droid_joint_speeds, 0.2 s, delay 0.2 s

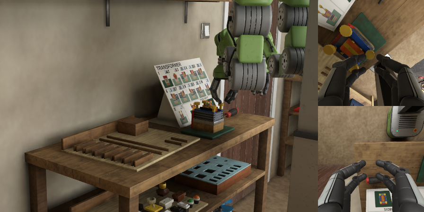R joints 51 -23 88 49 61 -149 -80, 332 -504 135, 0 0 -100, 0 100 0, 22, tips 18 -19 147, 18 19 147, -18 19 147, -18 -19 146. L joints -54 -3 88 20 50 -134 149, 354 -180 146, -1 0 -100, -71 -71 0, 23, tips 19 20 146, 18 -19 146, -18 -19 146, -18 19 146. Torso joints 760. Base. Camera -513 1476 536, 57 -79 -22, -81 -59 2

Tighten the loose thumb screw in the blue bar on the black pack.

[0.00, 0.00, 0.00, 0.00, 0.00, 0.00, 0.00, 0.82, 0.000, 0.000, 0.000, 0.000, 0.000, 0.000, 0.000, 0.000, 0.000, 0.000, 0.000, 0.000, -0.01, -0.02, -0.02, 0.02, -0.04, 0.04, 0.00, 0.82, 0.000, 0.000, 0.000, 0.000, 0.000, 0.000, 0.000, 0.000, 0.000, 0.000, 0.000, 0.000, 0.000, 0.000, 0.000, 0.00]
